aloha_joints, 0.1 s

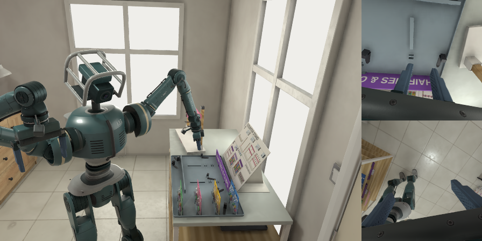R joints 166 57 -128 97 -50 115 -145, 333 -337 509, 1 0 -100, 0 -100 0, 110. L joints -11 135 -73 112 14 11 129, 154 627 135, 12 18 -98, -65 76 7, 34. Torso joints 490. Base. Camera 1091 -533 933, -64 67 -38, 71 70 3
[-0.187, 2.364, -1.268, 1.956, 0.247, 0.191, 2.244, 0.31, 2.900, 0.993, -2.239, 1.695, -0.875, 2.001, -2.524, 1.00, 0.490, 0.000, 0.000, 0.000]

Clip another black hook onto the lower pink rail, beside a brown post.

[-0.392, 2.392, -1.058, 1.941, 0.258, 0.228, 2.329, 0.31, 2.899, 0.993, -2.239, 1.694, -0.874, 2.001, -2.524, 1.00, 0.490, 0.000, 0.000, 0.000]
